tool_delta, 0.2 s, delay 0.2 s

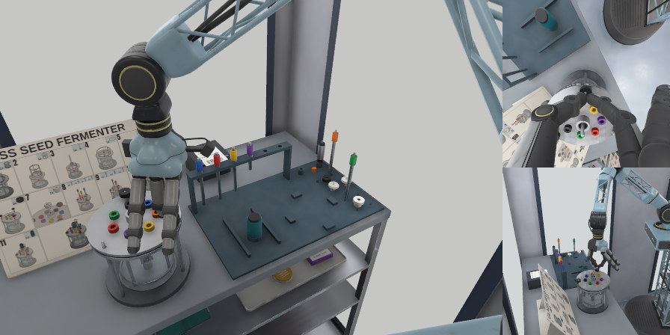R -172 468 529, 0 100 0, -8 0 -100, 0, tips 0 -10 176, 30 120 161, 0 10 178, -30 122 159. Camera 690, -1 58 82, 100 1 0

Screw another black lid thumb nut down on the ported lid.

R500500510500499465501t500501499i500502498m500497499r500500500
